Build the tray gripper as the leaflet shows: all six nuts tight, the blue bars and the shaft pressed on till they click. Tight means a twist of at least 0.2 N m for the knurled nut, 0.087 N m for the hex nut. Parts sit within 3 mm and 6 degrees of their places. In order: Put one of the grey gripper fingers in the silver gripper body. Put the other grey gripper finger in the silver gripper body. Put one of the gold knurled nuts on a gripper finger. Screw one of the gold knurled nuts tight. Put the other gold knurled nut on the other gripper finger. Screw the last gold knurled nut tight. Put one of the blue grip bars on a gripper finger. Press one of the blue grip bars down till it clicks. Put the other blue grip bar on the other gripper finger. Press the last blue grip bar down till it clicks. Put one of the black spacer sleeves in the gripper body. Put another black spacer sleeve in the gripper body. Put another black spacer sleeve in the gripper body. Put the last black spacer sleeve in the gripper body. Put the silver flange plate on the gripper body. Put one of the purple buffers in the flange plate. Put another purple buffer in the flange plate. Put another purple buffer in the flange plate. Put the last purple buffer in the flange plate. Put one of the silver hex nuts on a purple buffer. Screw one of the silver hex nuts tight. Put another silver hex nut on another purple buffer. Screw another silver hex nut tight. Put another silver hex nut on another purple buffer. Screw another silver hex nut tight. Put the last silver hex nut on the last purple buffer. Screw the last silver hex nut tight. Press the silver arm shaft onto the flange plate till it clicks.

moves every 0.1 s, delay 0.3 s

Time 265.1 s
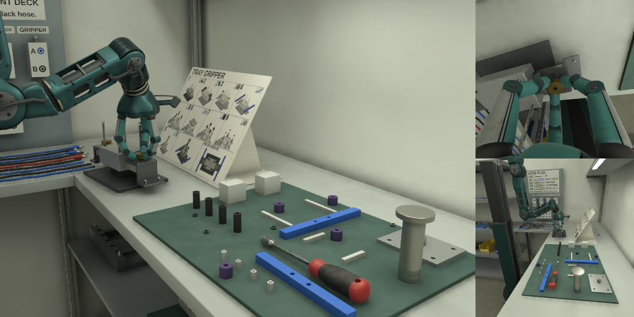C515 R443567520500600500488500401019t500483651i516509651m485509651e387529469

R500498500500523499500
R500498500500509499500
Rt500523486i466481473m532482475
Rt500518490i472484480m526486482
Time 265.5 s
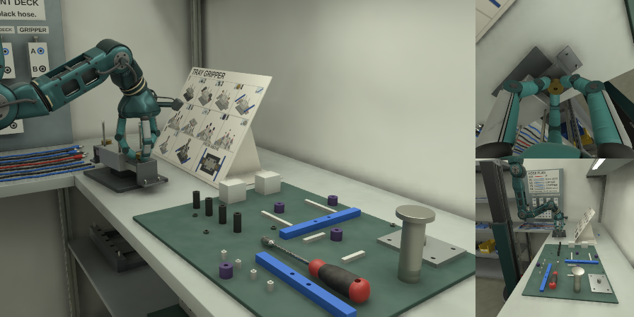C515 R443567520500600500443500418019t500483650i516509651m485509651e383529467

Rt500517491i474485482m525486483
Rm525486483
R500497499i473485481m525486483
hold
R500497499t500519489i472484479m527485481
Rt500522487i469482476m530484478
Rt500525484i466480471m533482473
